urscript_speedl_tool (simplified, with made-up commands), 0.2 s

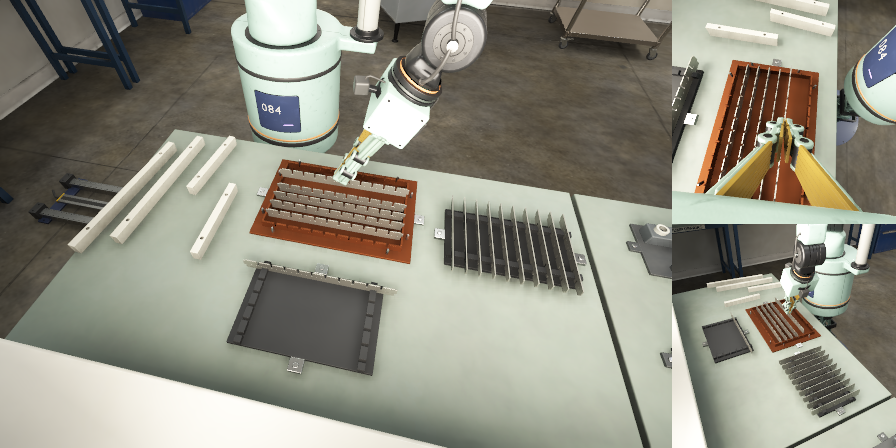R 32 513 533, -42 91 8, 20 0 98, 1. Camera 581, 2 79 61, 100 -3 0

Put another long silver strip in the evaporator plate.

speedl(in_tool([-0.007, -0.001, 0.011, -0.04, -0.06, 0.03]), a=5)
rq_move(255)
